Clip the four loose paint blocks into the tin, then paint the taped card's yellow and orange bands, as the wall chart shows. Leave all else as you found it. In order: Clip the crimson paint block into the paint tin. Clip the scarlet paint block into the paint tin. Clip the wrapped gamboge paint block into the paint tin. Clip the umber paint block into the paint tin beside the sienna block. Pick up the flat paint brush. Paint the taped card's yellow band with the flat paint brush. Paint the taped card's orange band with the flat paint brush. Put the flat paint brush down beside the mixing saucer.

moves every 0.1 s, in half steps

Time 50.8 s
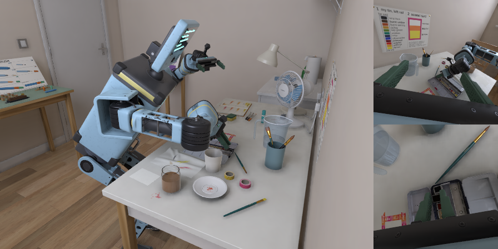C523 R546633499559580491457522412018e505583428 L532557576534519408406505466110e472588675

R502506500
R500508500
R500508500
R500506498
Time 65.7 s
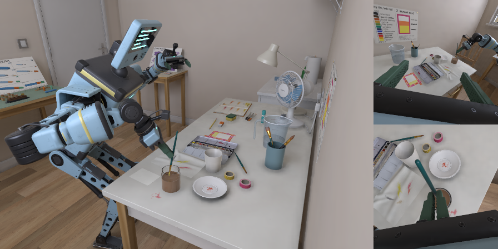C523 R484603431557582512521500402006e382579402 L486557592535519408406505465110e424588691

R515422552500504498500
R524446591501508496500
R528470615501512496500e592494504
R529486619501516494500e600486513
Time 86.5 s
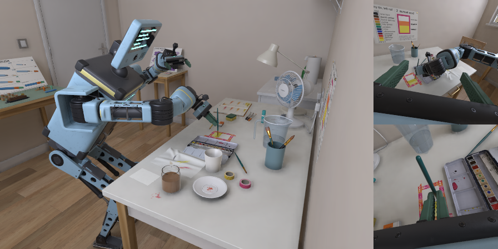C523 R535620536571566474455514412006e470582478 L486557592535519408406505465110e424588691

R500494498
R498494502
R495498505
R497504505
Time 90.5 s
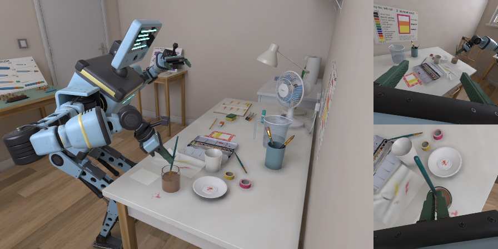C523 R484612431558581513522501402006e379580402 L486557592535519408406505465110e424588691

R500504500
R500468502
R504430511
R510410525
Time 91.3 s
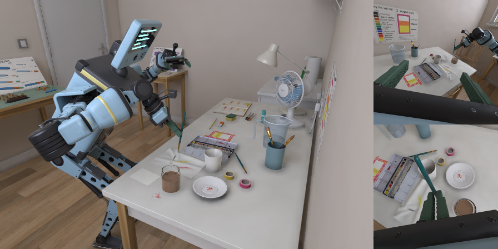C523 R492594454562578508512500401006e399577403 L486557592535519408406505465110e424588691

R544508624501518492500
R542514625500520490500
R542522625502522489500
R542526625500522490500e635490576
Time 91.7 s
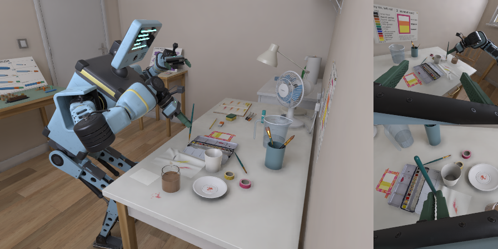C523 R500596477567574499499500400006e427575412 L486557592535519408406505465110e424588691

R541532623500522490500e632494597
R539538623500520490500e623504611
R536552618498520490500e607514613
R532558606498518490500
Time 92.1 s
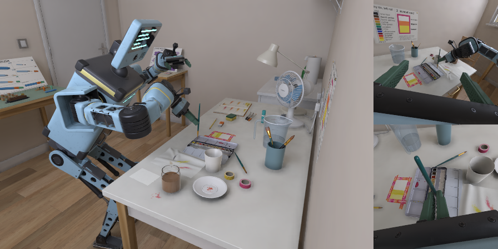C523 R510607506571569486482500402006e454575435 L486557592535519408406505465110e424588691

R523560575499514494500
R513554542499508496500
R505540517
R501526504
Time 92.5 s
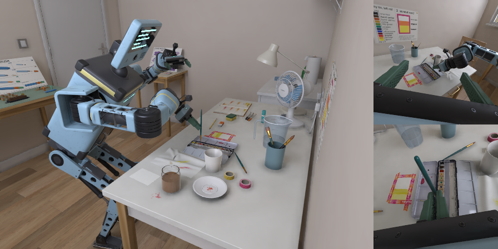C523 R513617515572567482476500403006e462581448 L486557592535519408406505465110e424588691

R497512494
R496504490
R500502502
R504502513
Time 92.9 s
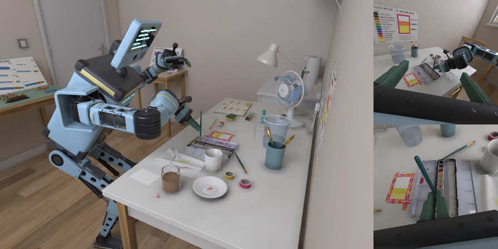C523 R512617515572567482477500403006e462582448 L486557592535519408406505465110e424588691

R501502504
R498502490
R499504496
R504504510
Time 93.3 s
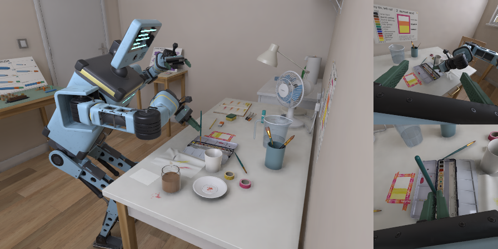C523 R512618515573566482477500403006e462582448 L486557592535519408406505465110e424588691

R501502504
R496504490e493494485
R499502496
R504502510500500502500
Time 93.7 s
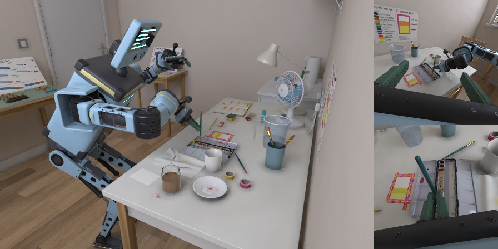C523 R512618514573567483477500403006e462581448 L486557592535519408406505465110e424588691

R503502504
R498502490
R499502496
R502502510
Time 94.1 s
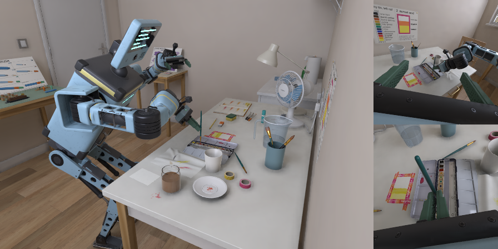C523 R513618515572567483477500403006e462582447 L486557592535519408406505465110e424588691

R501502504
R498502490
R499502496
R502504510
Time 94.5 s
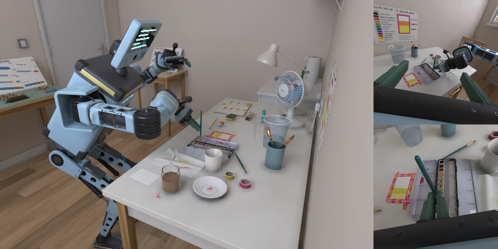C523 R512618515572567483477500403006e462582447 L486557592535519408406505465110e424588691

R501504504
R498502490
R499502496
R504504510
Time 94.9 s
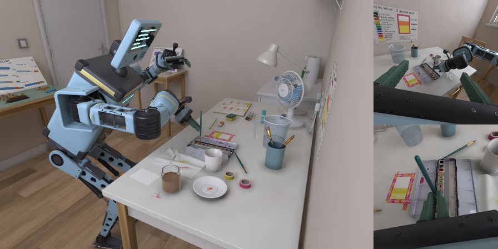C523 R512618514573567483477500403006e462582447 L486557592535519408406505465110e424588691

R504502510
R500502498
hold
hold
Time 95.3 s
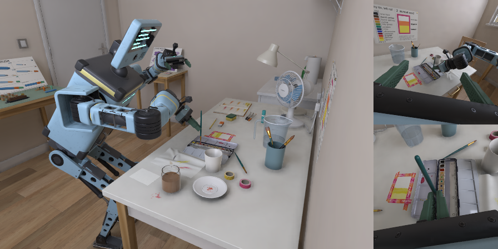C523 R513618515573567483477500403006e462582448 L486557592535519408406505465110e424588691

R500502498
hold
R500500500
R502490502
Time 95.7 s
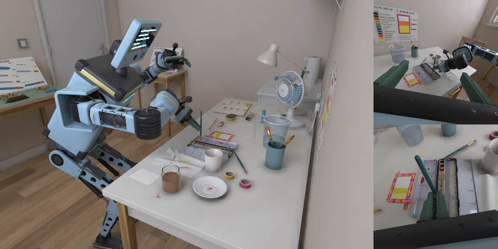C523 R513618515572567483477500403006e462582448 L486557592535519408406505465110e424588691

R509478507500502500500
R533472527504506499500e516480534
R557476547506512497500
R571486559509518494500
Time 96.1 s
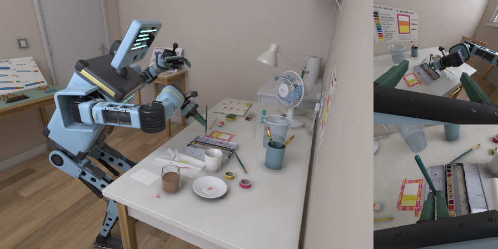C523 R521612522572567480470503405006e465579455 L486557592535519408406505465110e424588691

R574498562511522494500
R571510561511522494500
R564520556511520492500
R545528539509514494500
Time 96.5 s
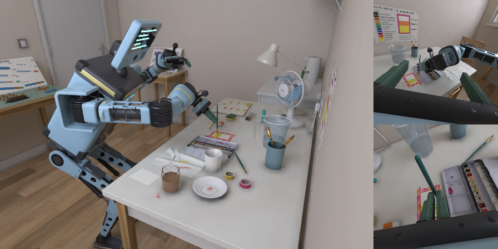C523 R535615534571566474456512411006e470582474 L486557592535519408406505465110e424588691

R524532522506508497500
R510528508
R504520501
R503510504
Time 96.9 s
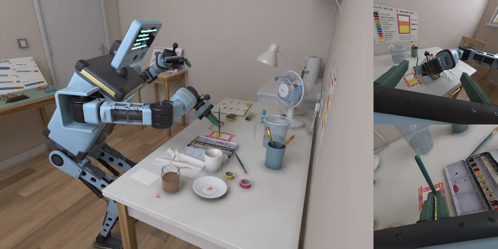C523 R538620536571566474454514412006e470585478 L486557592535519408406505465110e424588691

R504502510
R510500523
R518500533
R521500539
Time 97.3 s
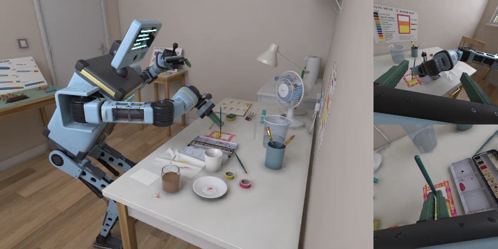C523 R540620541570566473454514412006e471585484 L486557592535519408406505465110e424588691

R521500539
R521500539
R518500535
R512500524
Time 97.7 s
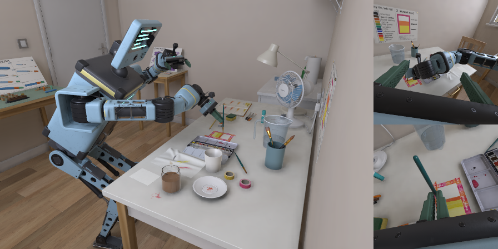C523 R544620549570566474454514412006e470585494 L486557592535519408406505465110e424588691

R506500511
R503498504
R502494502
R506496497
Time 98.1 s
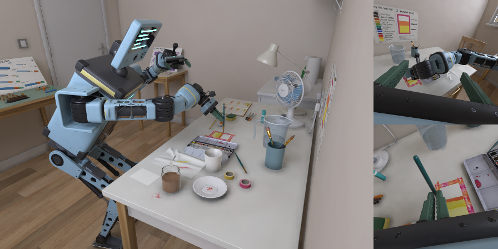C523 R545619550571566474454514412006e470585496 L486557592535519408406505465110e424588691

R509498492
R509504492
R503506495
R497506494
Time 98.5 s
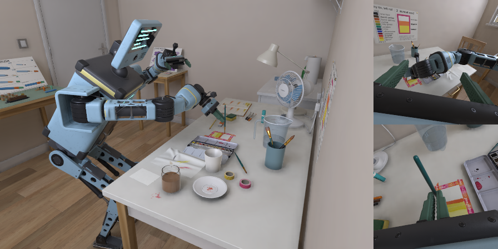C523 R546620549571566474454514412006e470585496 L486557592535519408406505465110e424588691

R494502491
R488502480
R482500467
R481500459
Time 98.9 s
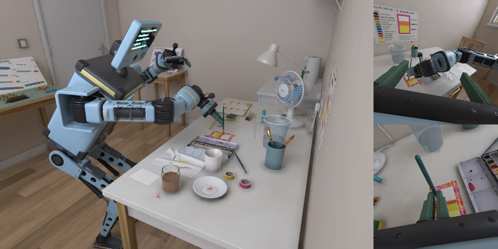C523 R543620543571565474455514412006e471585490 L486557592535519408406505465110e424588691

R481500459
R479500461e500494453
R479500463
R488500476
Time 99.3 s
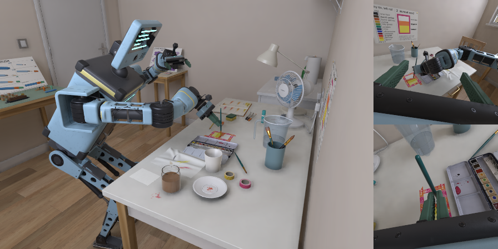C523 R539620535571565474455514412006e471585479 L486557592535519408406505465110e424588691

R496500490
R500500498
hold
hold
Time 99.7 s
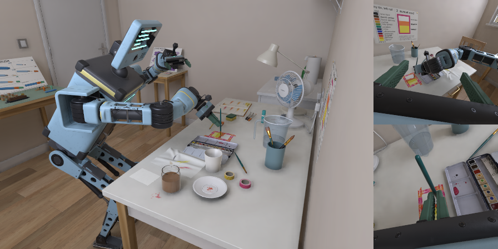C523 R539620535571566474454514412006e470585478 L486557592535519408406505465110e424588691

R500484498
R497464494
R485440472
R470426446500496500500
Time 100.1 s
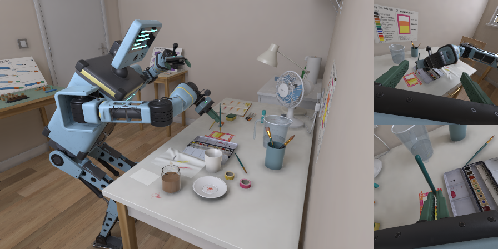C523 R537611531571565474455514412006e470581475 L486557592535519408406505465110e424588691

R458428420498490502500
R450440401499486506500
R447452391497484509500e452472374
R444462390497482509500
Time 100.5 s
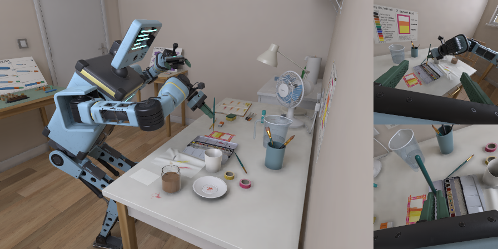C523 R528600512571567480463512408006e463575451 L486557592535519408406505465110e424588691

R442468388497480509500
R440476387497478509500
R442480386497478509500
R442486386497476509500
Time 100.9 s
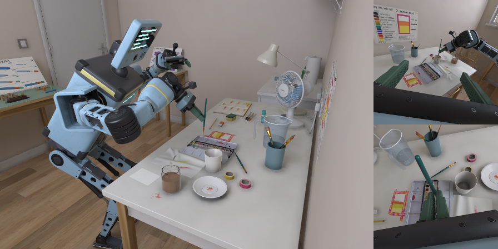C523 R515594488570571490477509403006e446574426 L486557592535519408406505465110e424588691

R440490387495476509500e380506405
R440492389495476509500e375502420
R442494388495476509500e368508431
R442500388497474509500e367510448
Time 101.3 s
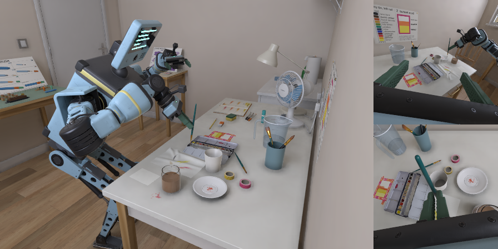C523 R501592461566575501497504400006e419576408 L486557592535519408406505465110e424588691

R441506391497474509500
R441512391495474507500
R441524392493474507500
R445540402495476507500
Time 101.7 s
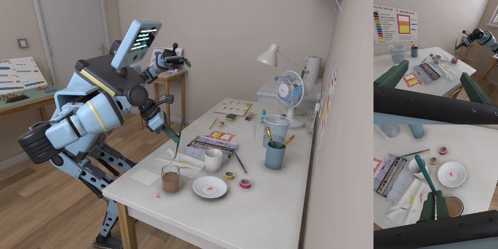C523 R488596438560579511516501401006e391578402 L486557592535519408406505465110e424588691

R462566433497484505500
R482588467498492502500
R494578489
R498548498
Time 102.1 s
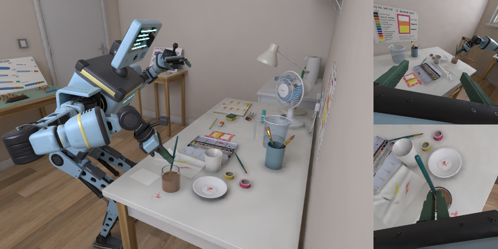C523 R484611431559580513522500402006e379579402 L486557592535519408406505465110e424588691

R500506500
R500470502
R504430510
R510410525
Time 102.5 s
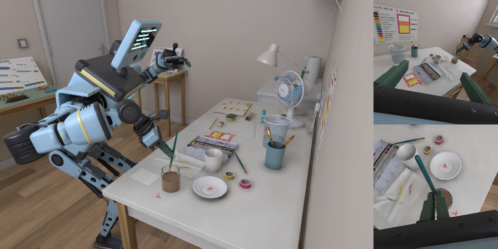C523 R484605432559580513521500402006e380579402 L486557592535519408406505465110e424588691

R525424563500506498500
R538454601499512496500e595492500
R543482622501516494500e609488508
R544496624501518492500
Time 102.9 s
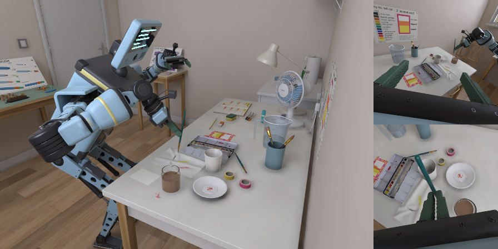C523 R492594454562578508512500401006e399577403 L486557592535519408406505465110e424588691

R544508624500520490500
R542514627500520490500
R542522625500520490500e636494562
R542526625500522490500e635492576
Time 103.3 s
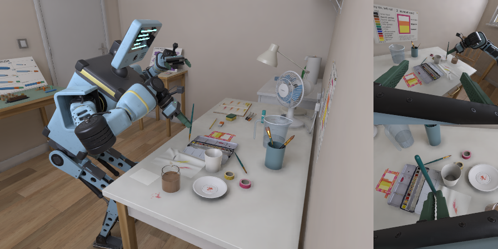C523 R502597481568573498497500400006e428576412 L486557592535519408406505465110e424588691

R541532623500522490500
R539540621500522490500
R536550618500520490500
R532558606498518490500
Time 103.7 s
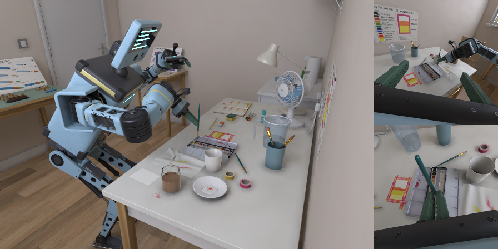C523 R510607506572568487482500402006e454579435 L486557592535519408406505465110e424588691

R523558575499512492500e553526584
R514554544499506496500e527522548
R505540517
R501528504
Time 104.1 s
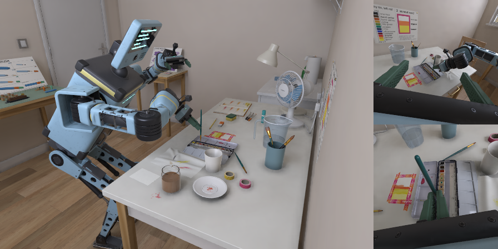C523 R513617515573566483477500403006e462584448 L486557592535519408406505465110e424588691

R499512494
R496504490
R500502502
R504502513
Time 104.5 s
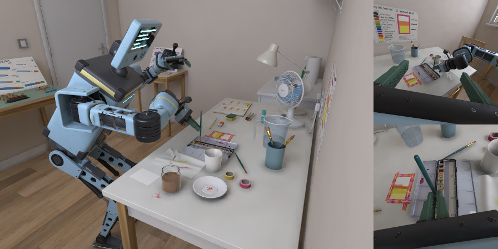C523 R512618515573566483477500403006e462585447 L486557592535519408406505465110e424588691

R501502504
R496502490
R499502496
R504502510
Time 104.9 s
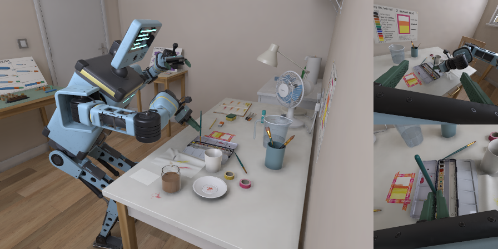C523 R512618515573566483477500403006e462585447 L486557592535519408406505465110e424588691

R501502504
R498502490
R499502496
R503502508
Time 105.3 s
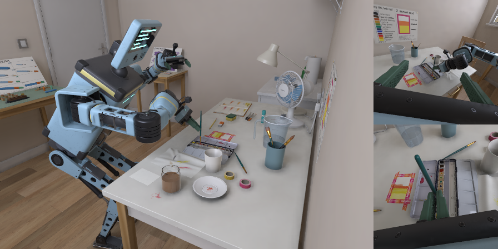C523 R512618514573566483477500403006e462585447 L486557592535519408406505465110e424588691

R501502504
R498502490
R499502496
R504502510
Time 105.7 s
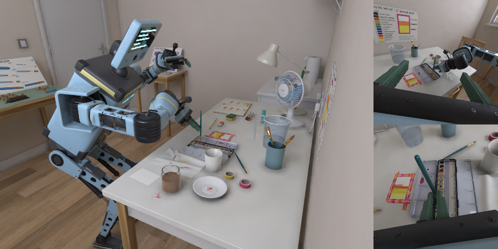C523 R512618515573566483477500403006e461585447 L486557592535519408406505465110e424588691

R501502504
R496502490
R499502496
R503502508500502500500e506494511
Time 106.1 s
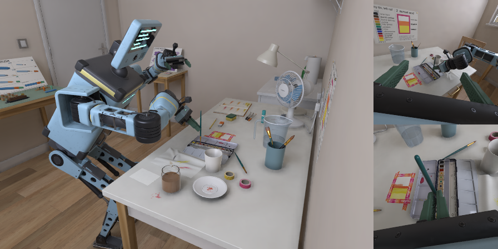C523 R512618515573566483477500403006e462586448 L486557592535519408406505465110e424588691

R503502504
R498502490
R499502496
R504502510
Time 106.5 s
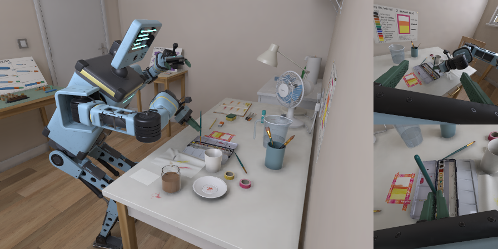C523 R512618514573566483477500403006e462585448 L486557592535519408406505465110e424588691

R502502510
R500504498
hold
hold
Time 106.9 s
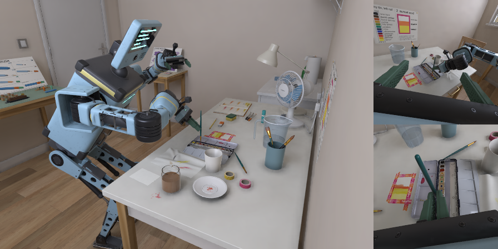C523 R512618515573566483477501403006e462585448 L486557592535519408406505465110e424588691

hold
R504490501
R514478510
R538472534502504500500
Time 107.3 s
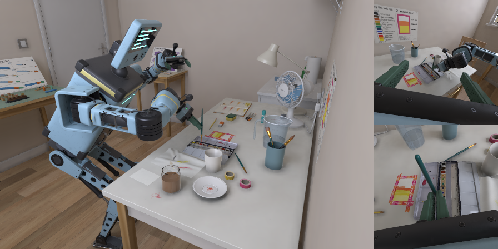C523 R515615517573566482476500403006e463584449 L486557592535519408406505465110e424588691

R560478557506510499500
R573484569508512497500
R575492570507514495500e525492589
R577498572509516494500
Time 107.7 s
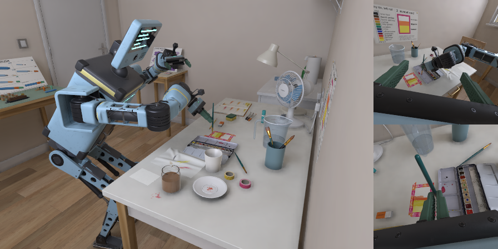C523 R530612531572566478466506406006e469582466 L486557592535519408406505465110e424588691

R577504572509516494500
R575512570509516494500
R570520565509514494500
R551526550507510495500
